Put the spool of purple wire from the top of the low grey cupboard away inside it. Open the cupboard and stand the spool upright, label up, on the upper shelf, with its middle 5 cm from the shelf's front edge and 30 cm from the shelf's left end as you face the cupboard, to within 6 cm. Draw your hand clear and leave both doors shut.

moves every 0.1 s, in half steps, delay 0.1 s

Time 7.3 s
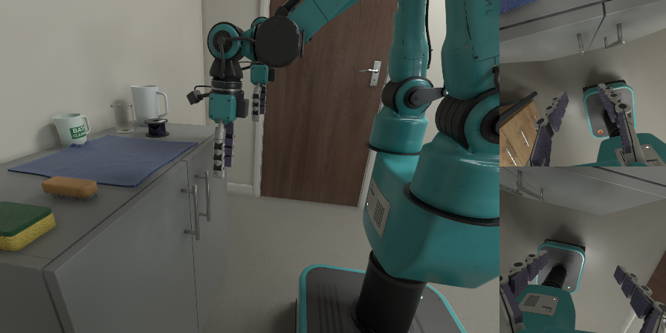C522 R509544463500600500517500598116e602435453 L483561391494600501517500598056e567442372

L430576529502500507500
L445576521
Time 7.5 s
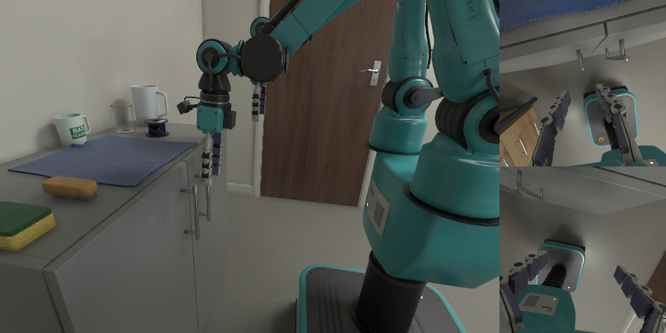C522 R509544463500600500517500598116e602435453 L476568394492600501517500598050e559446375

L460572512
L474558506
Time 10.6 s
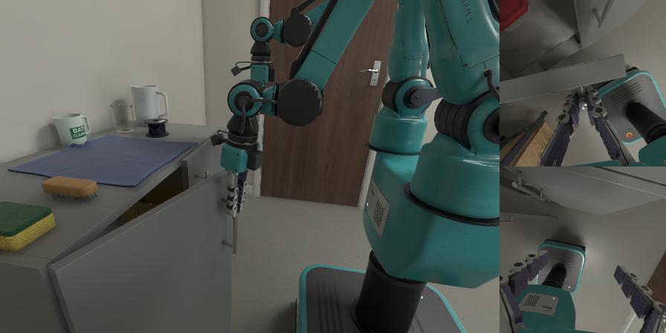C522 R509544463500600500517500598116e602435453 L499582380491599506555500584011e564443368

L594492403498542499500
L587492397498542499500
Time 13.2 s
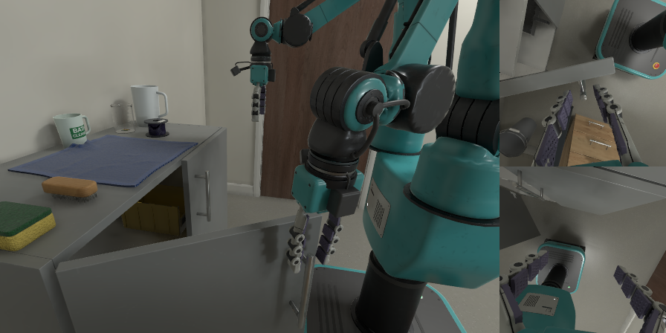C522 R509544463500600500517500598116e602435453 L528573335497599510593499537042e585436355

L482376528501496502500
L462392552503494503509
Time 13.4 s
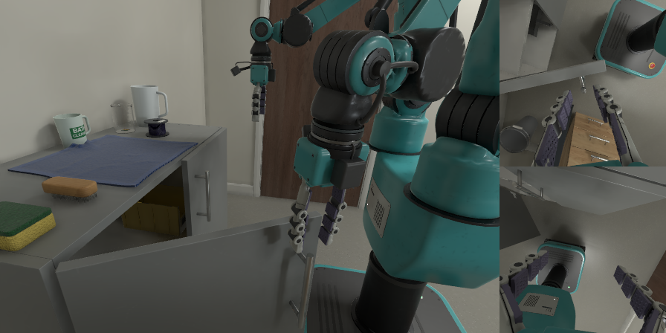C522 R509544463500600500517500598116e602435453 L528563336497599510593499537042e598433361

L440424579505492503500
L425454596507490504505
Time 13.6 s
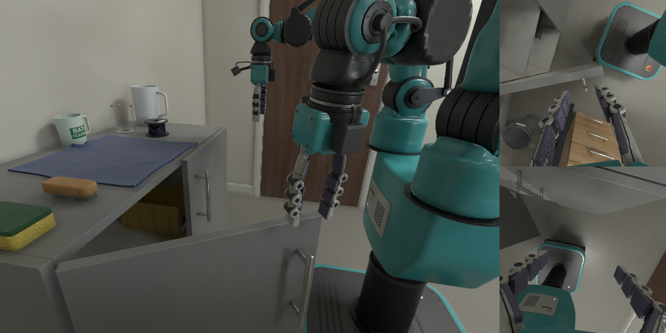C522 R509544463500600500517500598116e602435453 L526553339496599510592500539052e606433365

L418474609509488504500
L415482612511488507505
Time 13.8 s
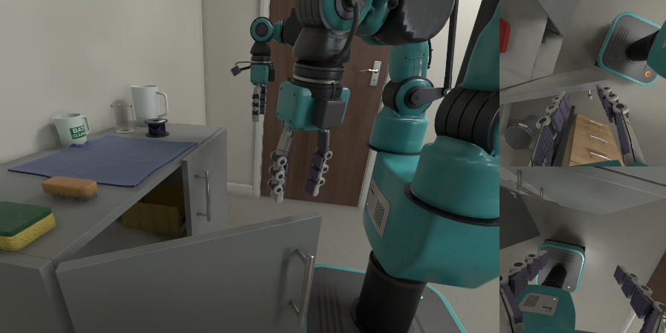C522 R509544463500600500517500598116e602435453 L520548346495599512591500541057e608433365

L414484614511488507500
L415484612511488507505
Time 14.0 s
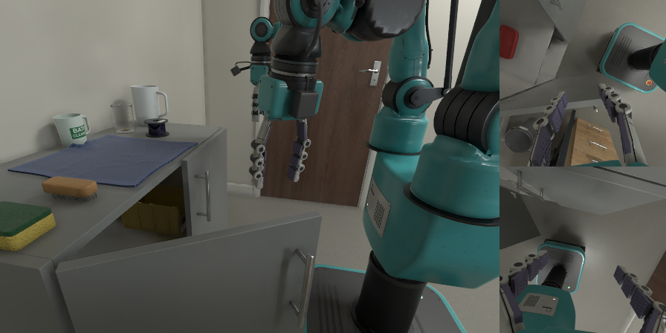C522 R509544463500600500517500598116e602435453 L511547358493599514589500545062e603433364

L415484612511488505500
L415484612511488505505
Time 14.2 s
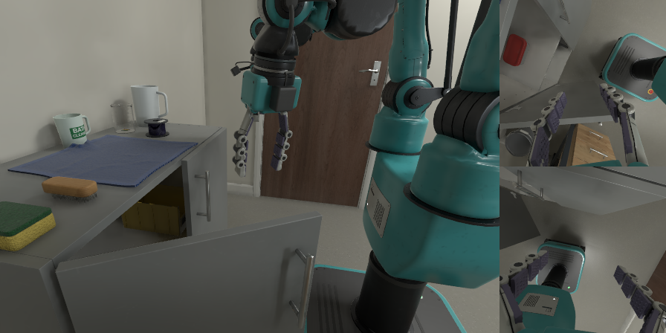C522 R509544463500600500517500598116e602435453 L505546365491598516588500548067e601433364

L415484612509488506500
L414484614509488506505
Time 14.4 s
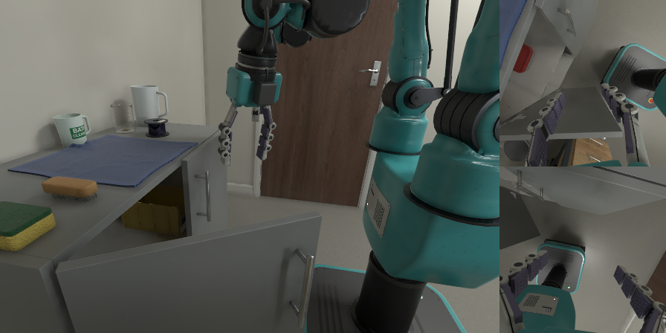C522 R509544463500600500517500598116e602435453 L496544377489598518586500552073e593434364

L412484613509488506500
L413486612511488507505
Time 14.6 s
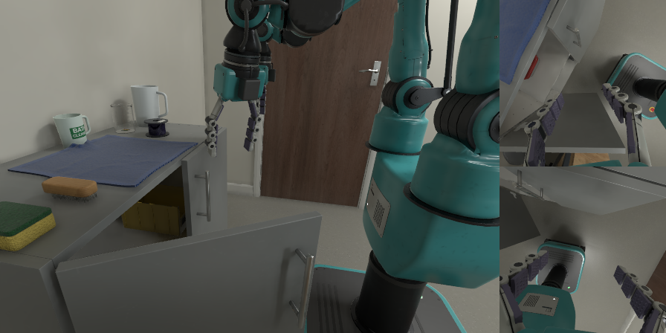C522 R509544463500600500517500598116e602435453 L491544384488597519584500554078e591434365

L413486612511488507500
L415484612511488507505
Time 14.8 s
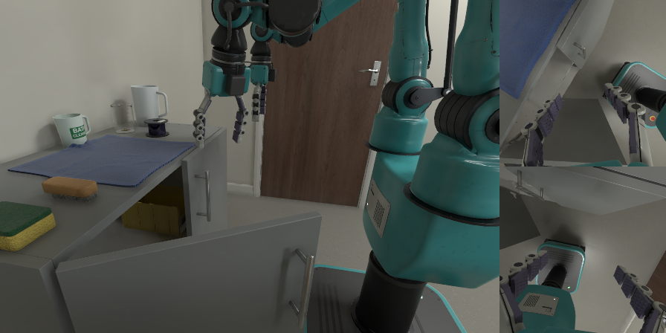C522 R509544463500600500517500598116e602435453 L483542393486597521582500557083e585435367

L414484614509488506500
L414484614508488508505
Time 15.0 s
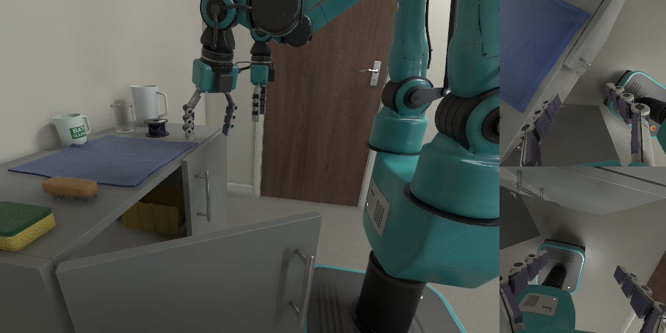C522 R509544463500600500517500598116e602435453 L474541404483596523580500560088e577438370

L415486612508488508500
L415484612508488508505
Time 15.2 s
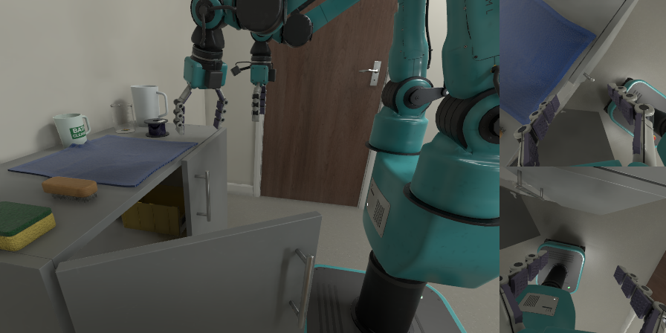C522 R509544463500600500517500598116e602435453 L466540414480595524577500563094e572440373

L415484612509488506500
L415484612509488506505
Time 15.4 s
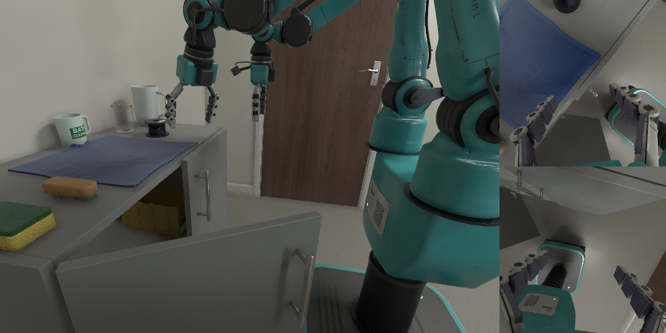C522 R509544463500600500517500598116e602435453 L461539421478594525576500565100e569441375

L415486612508488508500
L413486612508488508505
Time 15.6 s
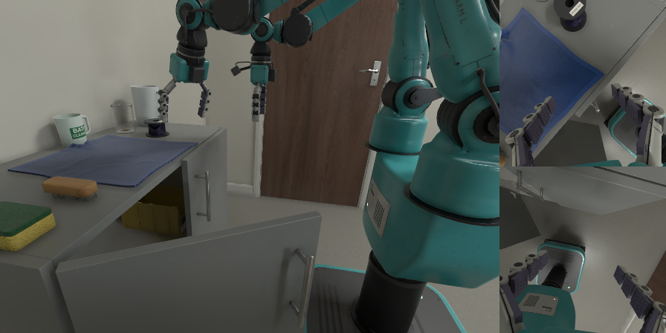C522 R509544463500600500517500598116e602435453 L454538430476594526574500568105e563445379

L415486612508488508500
L415486612508488508504
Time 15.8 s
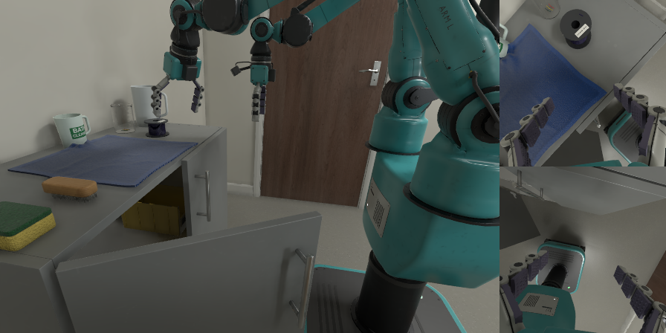C522 R509544463500600500517500598116e602435453 L444537442473592527570500571110e555451385

L416492608508488508500
L419504603508488508500
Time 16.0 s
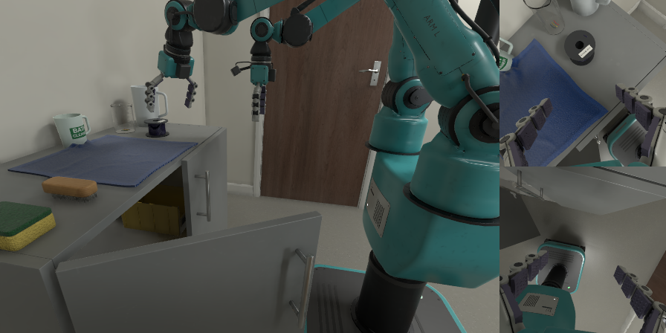C522 R509544463500600500517500598116e602435453 L437535451470591528568500573114e550457390

L428528586506492508500
L441548567504494507500
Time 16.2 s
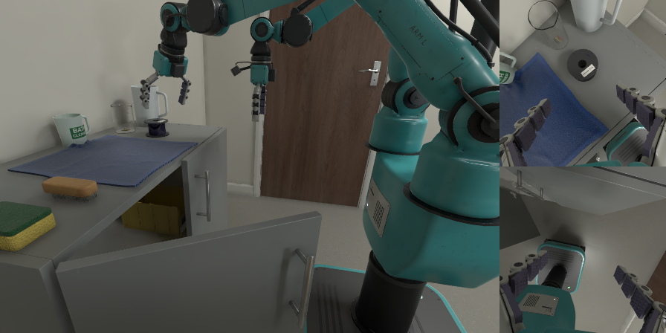C522 R509544463500600500517500598116e602435453 L432536458468591528566500575114e547461393

L460552543
L474542526
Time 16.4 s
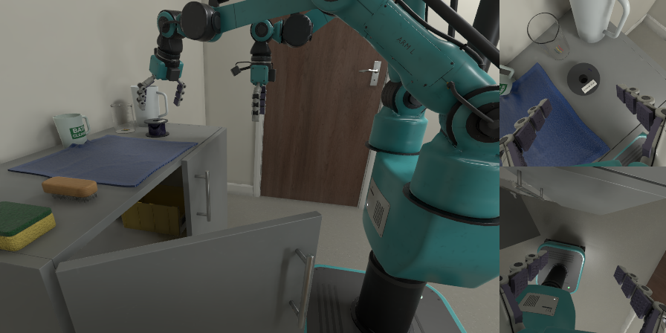C522 R509544463500600500517500598116e602435453 L426539464466590529564500577114e542468397

L489524512
hold
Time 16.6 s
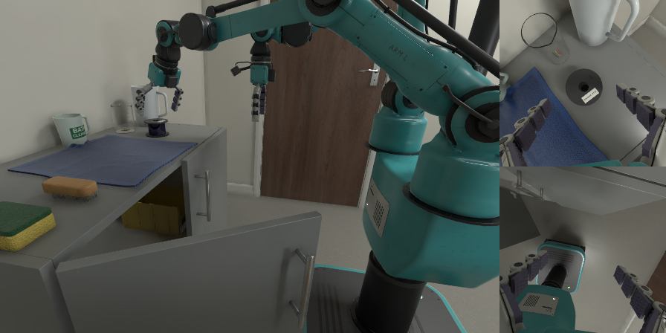C522 R509544463500600500517500598116e602435453 L423544467465589529564500577114e539473399

hold
hold
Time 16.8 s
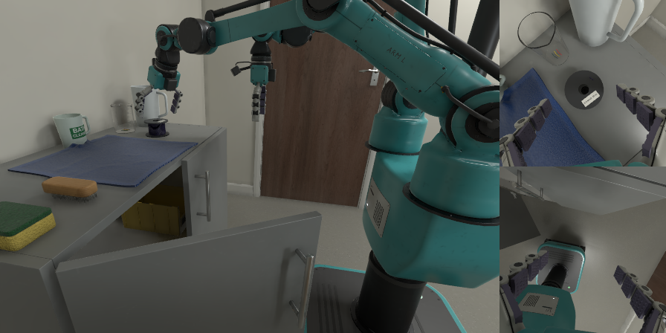C522 R509544463500600500517500598116e602435453 L423545468465589529564500577114e539474399

hold
L499502502
L497510505
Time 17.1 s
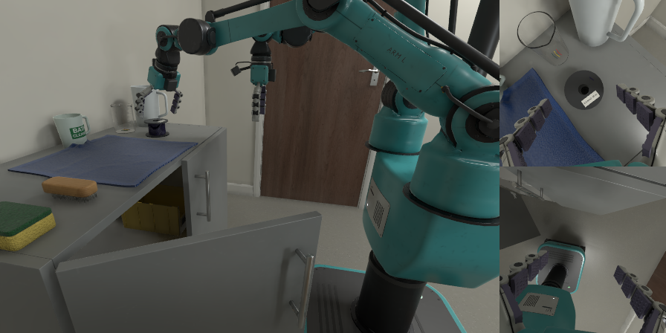C522 R509544463500600500517500598116e602435453 L423545468465589529564500577114e539474399

L493522511
L490528514
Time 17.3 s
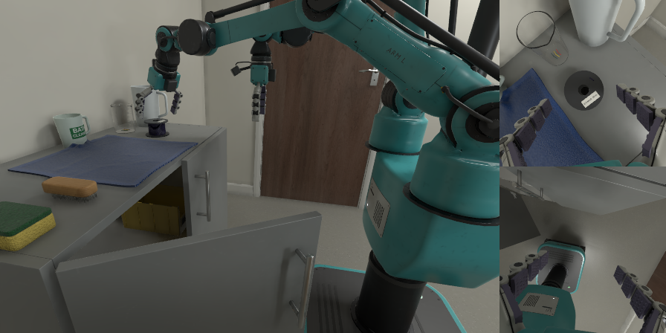C522 R509544463500600500517500598116e602435453 L422546468465589529564500577114e538475399

L490528514
L493520511
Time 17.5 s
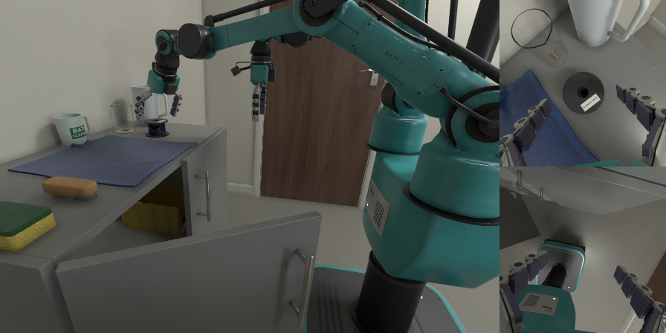C522 R509544463500600500517500598116e602435453 L421549469465589529564500577114e537477400

L497510505
hold
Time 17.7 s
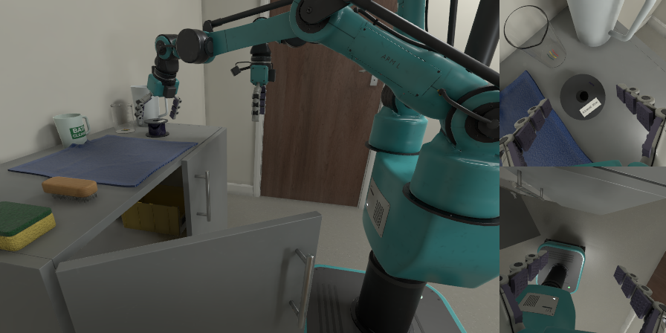C522 R509544463500600500517500598116e602435453 L420551470465589529564500577114e536479401

hold
L502496499500500500460
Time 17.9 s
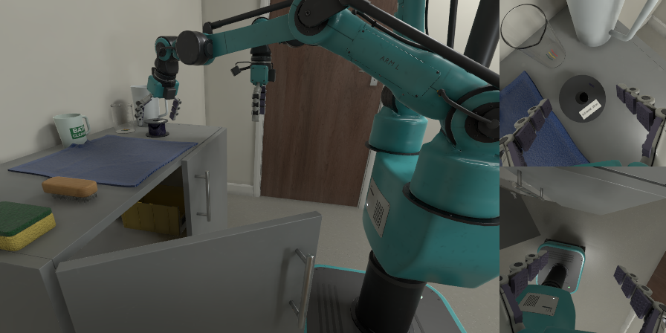C522 R509544463500600500517500598116e602435453 L420552471465589529564500577114e536480401

L502496499500500500460
L502496499500500500460
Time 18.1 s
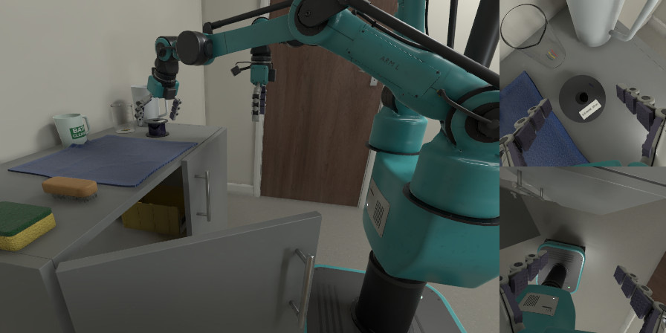C522 R509544463500600500517500598116e602435453 L420552471465589529564500577111e536480401

L501496498500500500460
L501496498500500500460
